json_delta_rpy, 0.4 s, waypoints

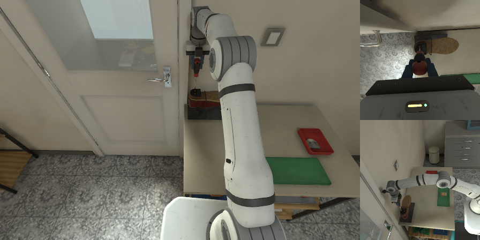R 749 132 342, 3 -1 -100, 10 -100 2, 31. Base. Head 5 50. Camera 1 156 820, 63 5 -77, 8 -100 0

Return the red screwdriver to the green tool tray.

{"arm": {"position": {"x": 0.7, "y": 0.0, "z": 2.6}, "rotation": {"roll": 0.1, "pitch": -0.1, "yaw": -0.1}, "grip": 0.20}, "base": {"forward": 0.1, "left": 0.0, "turn_left": 0.0}, "head": {"pan": 0.0, "tilt": -0.2}}
